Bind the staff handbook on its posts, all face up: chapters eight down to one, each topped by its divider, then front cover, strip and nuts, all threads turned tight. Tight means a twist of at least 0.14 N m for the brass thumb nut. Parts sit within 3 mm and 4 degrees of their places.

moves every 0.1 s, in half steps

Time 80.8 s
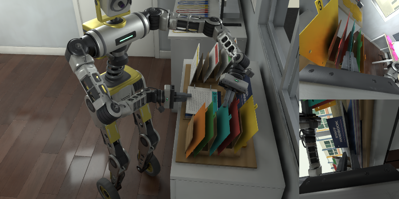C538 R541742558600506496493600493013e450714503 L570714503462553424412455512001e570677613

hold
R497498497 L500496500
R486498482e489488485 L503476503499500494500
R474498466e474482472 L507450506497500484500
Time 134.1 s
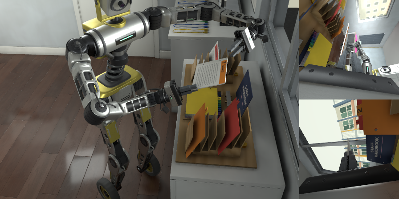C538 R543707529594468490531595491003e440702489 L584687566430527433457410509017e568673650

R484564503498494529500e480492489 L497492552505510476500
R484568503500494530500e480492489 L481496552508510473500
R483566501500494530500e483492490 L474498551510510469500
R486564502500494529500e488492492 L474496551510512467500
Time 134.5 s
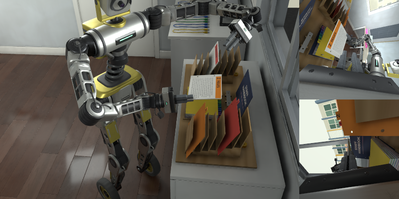C538 R539722529599491495509599491003e436700487 L580686578434546441439422508017e565669658

R489550500501496522500 L474496551508512468500
R492532501500496515500 L476498550509512470500
R495516502501498508500 L476498550509512470500
L477496547507512471500
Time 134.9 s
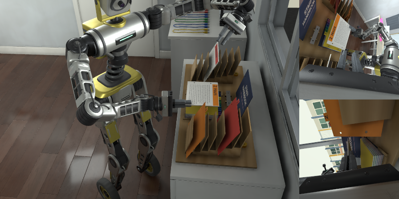C538 R538728529600501497499600491003e435699486 L575685589442564450422438510017e560667667

L482496539506508478500
L490498526506506484500
L494500511
hold
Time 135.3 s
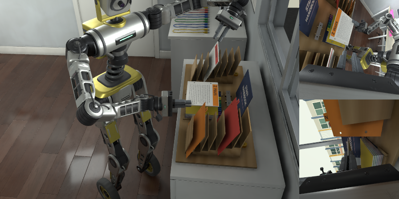C538 R538728529600501497499600491003e435699486 L572685593447571454417446511017e557666671

L500500500
hold
R501500502 L498502496500500500497
R504510514 L494504476497500499500
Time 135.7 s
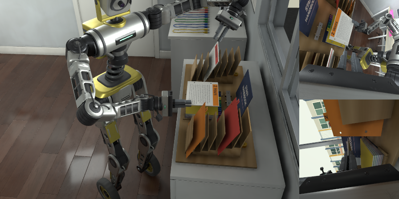C538 R538728530600501497499600491003e435699486 L572685593447571454417446511014e557666671

R506520524 L491510454496498495500
R504524518 L484516428492498492500
R501526506 L479520409491498491500
R499526503 L478520400491496491500
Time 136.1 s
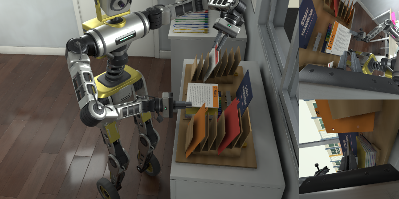C538 R539734533600501497499600491003e437703489 L568689575452572449414451513014e561667666

R500524500 L478520400490496491500e524498456
R500522500e502502505 L478520400490496491500e525496452
R500520500e503508503 L478522400490496491500
R500512500 L478522400490496491500
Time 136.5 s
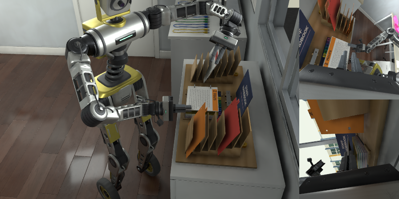C538 R539739533600501497499600492003e437705490 L563693553458570443410458514014e566667655

L478520400491494491500e525504437
R500500500 L478520400491494491500e520498432
L478520400489496490500e517500429
L480520400489496490500
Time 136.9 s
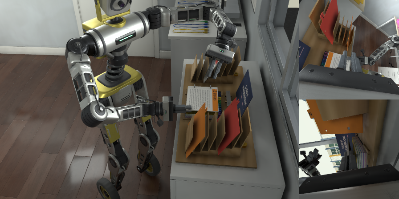C538 R539739533600501497499600492003e437706490 L558698531465569437407465514014e571668639

L480520400490496491500
L479522402490496491500
L480520406491496491500
L486514423492496492500
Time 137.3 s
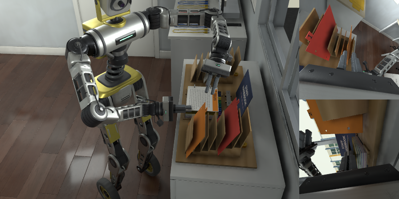C538 R539739533600501497499600492003e437706490 L553702510470566432405472515014e572670622

L490510448496496495500
L498506475
L501502493497498499500
hold
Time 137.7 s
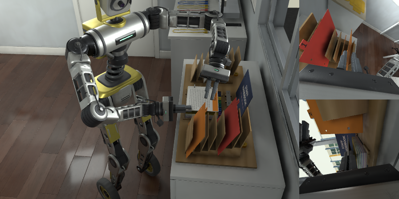C538 R539739533600501497499600492003e437706490 L552703505472566430404474513014e571670615

hold
hold
hold
L498510501501500508500
L494524501503500516500
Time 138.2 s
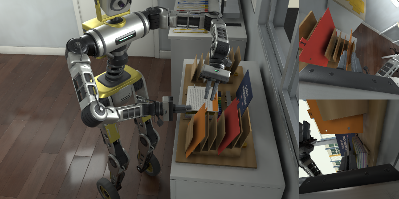C538 R539739533600501497499600492003e437706490 L552705505470565430406470513014e571671616

L491536500504500524500
L489542500503500527500
L486544502502500519500
L484540503502500510500
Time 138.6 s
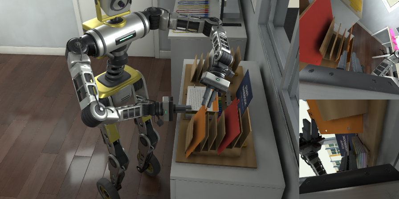C538 R539739533600501497499600492003e437706490 L549714505460561432412455512014e570678615

L482536504
L484532503
L490520502
hold
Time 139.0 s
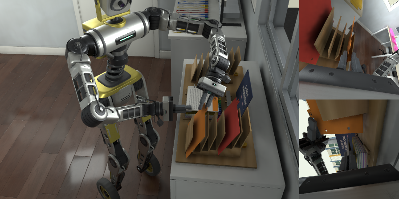C538 R539739533600501497499600492003e437706490 L546719506459561432412454512014e570681615

hold
R500500500498500501510 L502500499500500500486
hold
R500500500500500500500
